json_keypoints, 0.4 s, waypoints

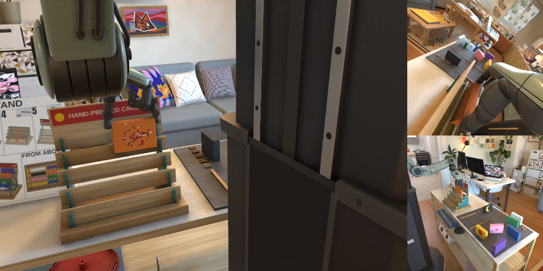R -60 -572 231, 0 1 -100, -100 8 0, 75, tips 19 -11 147, 20 113 152, 8 55 76, -13 52 67. Base. Camera 112 200 469, -40 -85 -35, -90 44 -4
{"arm": {"points": [-60.5, -573.4, 350.8, -12.6, -575.8, 231.0, -107.4, -568.4, 230.7], "thumb": [19.0, -10.6, 147.1], "index": [20.2, 112.7, 151.6], "middle": [7.8, 54.6, 75.8], "ring": [-13.4, 52.1, 67.5]}, "base": [0.0, 0.0, 0.000]}

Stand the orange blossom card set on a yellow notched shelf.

{"arm": {"points": [-61.6, -573.5, 344.6, -22.2, -575.4, 224.4, -102.0, -568.5, 224.9], "thumb": [18.7, -5.8, 148.0], "index": [20.2, 103.7, 152.8], "middle": [7.8, 54.2, 76.0]}, "base": [0.1, 0.0, 0.000]}
